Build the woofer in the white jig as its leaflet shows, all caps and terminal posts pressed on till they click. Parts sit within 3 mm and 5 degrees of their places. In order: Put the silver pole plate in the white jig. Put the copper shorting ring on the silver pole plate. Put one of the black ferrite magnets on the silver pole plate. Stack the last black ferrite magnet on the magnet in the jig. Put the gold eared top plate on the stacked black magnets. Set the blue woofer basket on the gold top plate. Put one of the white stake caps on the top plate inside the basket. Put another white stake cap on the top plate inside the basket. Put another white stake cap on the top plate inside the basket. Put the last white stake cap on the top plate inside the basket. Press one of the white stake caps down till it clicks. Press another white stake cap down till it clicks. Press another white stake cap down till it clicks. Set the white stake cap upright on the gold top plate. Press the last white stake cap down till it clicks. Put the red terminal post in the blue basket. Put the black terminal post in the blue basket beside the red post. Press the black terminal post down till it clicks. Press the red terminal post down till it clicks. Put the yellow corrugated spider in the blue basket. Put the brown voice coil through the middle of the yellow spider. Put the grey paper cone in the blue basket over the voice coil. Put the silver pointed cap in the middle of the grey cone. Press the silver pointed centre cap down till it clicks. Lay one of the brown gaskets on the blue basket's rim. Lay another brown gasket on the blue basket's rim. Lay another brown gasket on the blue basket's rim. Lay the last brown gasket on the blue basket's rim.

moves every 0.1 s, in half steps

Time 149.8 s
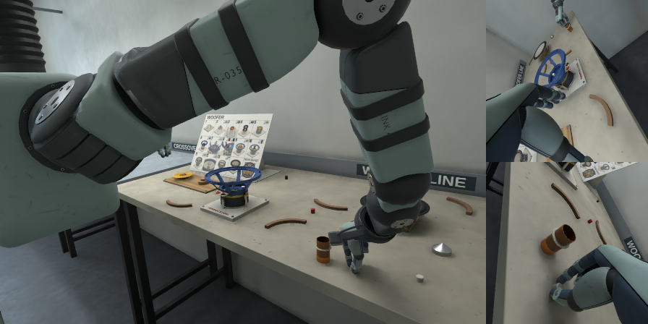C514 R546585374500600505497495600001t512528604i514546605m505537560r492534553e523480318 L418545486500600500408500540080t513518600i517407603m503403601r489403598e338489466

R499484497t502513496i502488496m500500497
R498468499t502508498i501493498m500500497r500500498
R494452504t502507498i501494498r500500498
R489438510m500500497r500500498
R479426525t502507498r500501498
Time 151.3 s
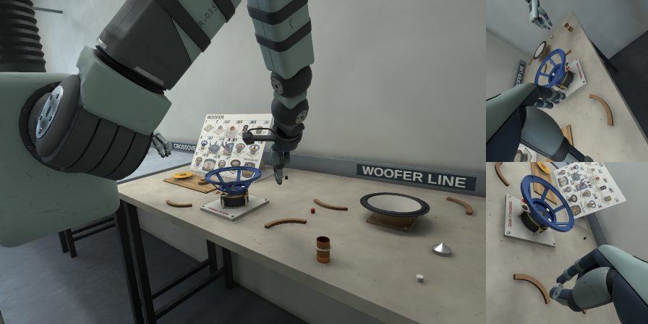C514 R515550415499600504498496600001t513528604i514547605m505537555r492535549e506453339 L418545486500600500408500540080t513518600i517407603m503403601r489403598e338489466

R433488590
R433492590
R432496587
R432498587
R432500587
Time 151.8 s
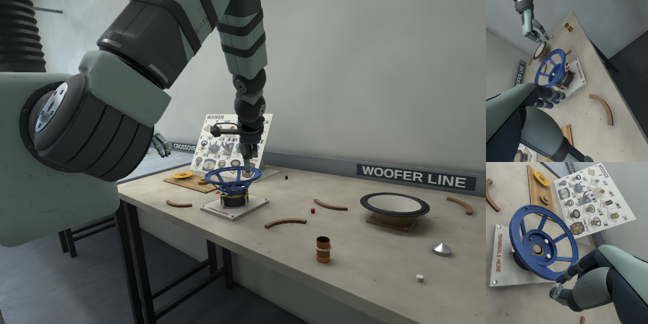C514 R496549439499600504498496600001t513528604i514547605m505537555r492535549e496452361 L417545486500600500408500540080t513518600i517407603m503403601r489403598e338489466

R434504586
R434508586
R435514584
R439522577
R458540551
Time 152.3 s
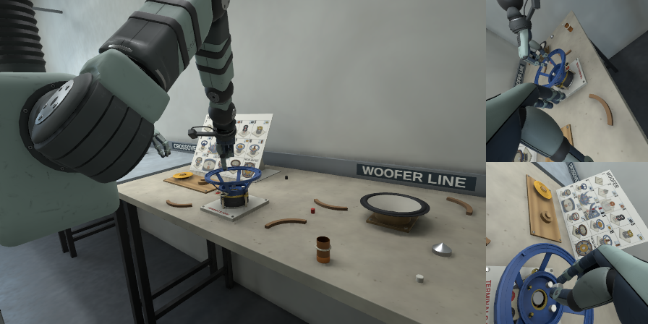C514 R479554461499600504498496600001t513528604i514547605m505537555r492535549e485458380 L417545486500600500408500540080t513518600i517407603m503403601r489403598e338489466

R482556524t503507498i501494498r500501499
R497556505
R501546498
R500526496
R500508496
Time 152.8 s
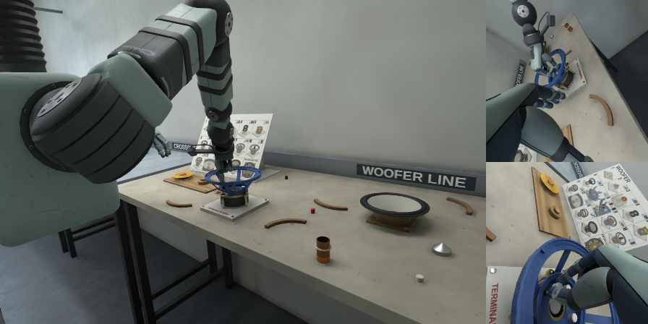C514 R478565463499600504498495600001t515528604i514547606m505537555r492536548e485466387 L418545486500600500408500540080t513518600i517407603m503403601r489403598e338489466

hold
hold
hold
hold
R502498496
R503498495t500507498
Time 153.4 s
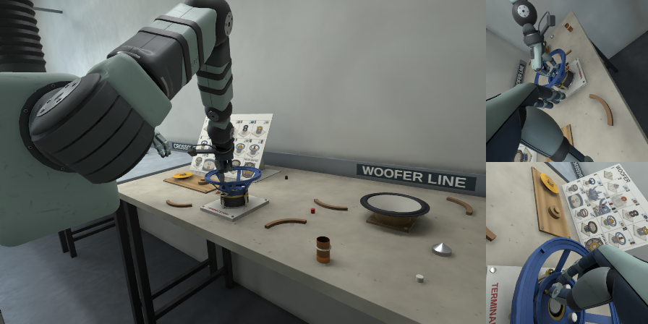C514 R478565463499600505498495600001t515528604i514547606m505537555r492536548e485466387 L417545486500600500408500540080t513518600i517407603m503403601r489403598e338489466

hold
hold
hold
R499508497
R499516497498502499500
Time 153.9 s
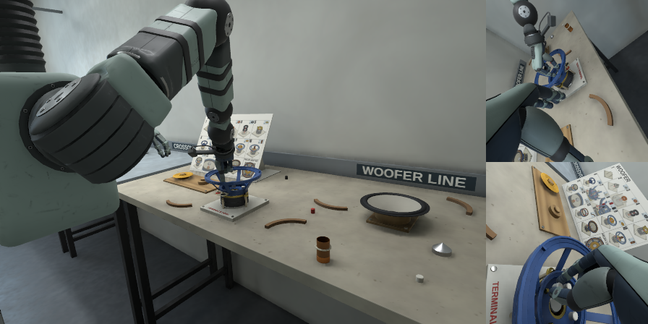C514 R479567463499600504498496600001t514528604i514547606m505537555r492536548e485467387 L417545486500600500408500540080t513518600i517407603m503403601r489403598e338489466

R499518497
R499514497
R499508497
hold
hold
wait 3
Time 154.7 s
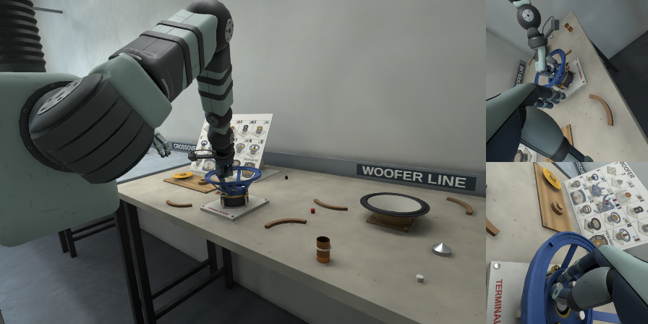C514 R478569463500600504499496600001t514528604i514547606m505537555r492536548e485469389 L417545486500600500408500540080t513518600i517407603m503403601r489403598e338489466

R499498497
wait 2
R499500497
hold
R499500497502498501500
R499502497
hold
R499502497
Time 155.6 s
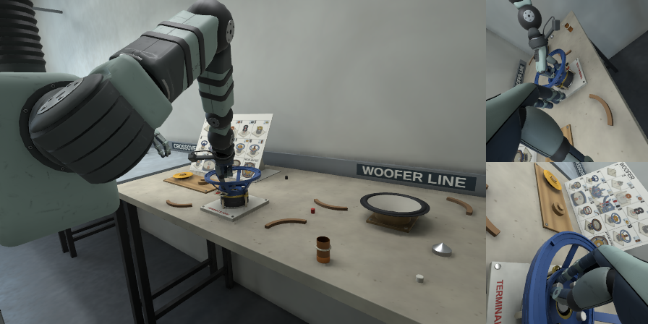C514 R478570463499600504498496600001t513528604i514547606m505537555r492536548e486469389 L417545486500600500408500540080t513518600i517407603m503403601r489403598e338489466

R499502497
R501502498
R502502496
R500502496
R500504496
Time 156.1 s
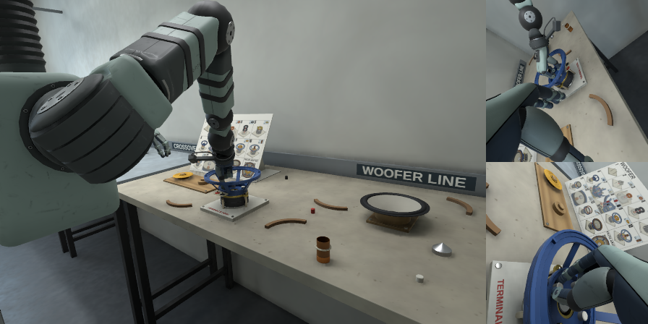C514 R478570463499600504498496600001t513528604i514547606m505537555r492536548e486470389 L417545486500600500408500540080t513518600i517407603m503403601r489403598e338489466

hold
R501502498
R499502497
hold
hold
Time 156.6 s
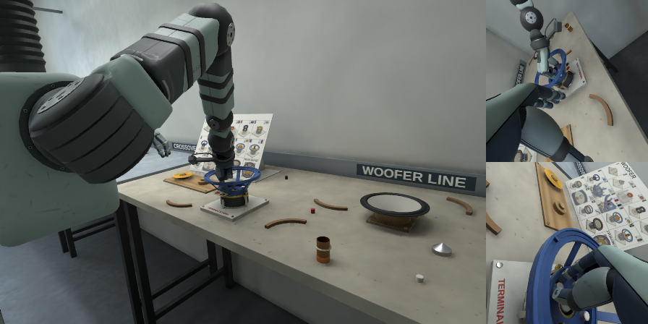C514 R478571463499600504498496600001t513528604i514547606m505537555r492536548e486470390 L417545486500600500408500540080t513518600i517407603m503403601r489403598e338489466

Rt500504499i500497499
Rt500499500i500499500
Ri500501500
hold
Rt500499500i500501500
Rt501498500i500502500
Rt501494500i500506500
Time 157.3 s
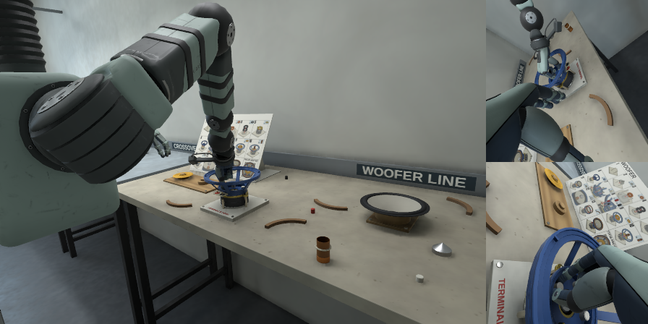C514 R478571463499600504498496600004t513526604i514549606m505537555r492536548e486470390 L417545486500600500408500540080t513518600i517407603m503403601r489403598e338489466

Rt500492500i499510499m500500502r500499503
Rt500492500i498511499m500501503r500499504
Rt500493500i498510500m500500504r500499505
Rt501494500m500501503r500499504
R499500497t501499501i500504501m500499504r500499503
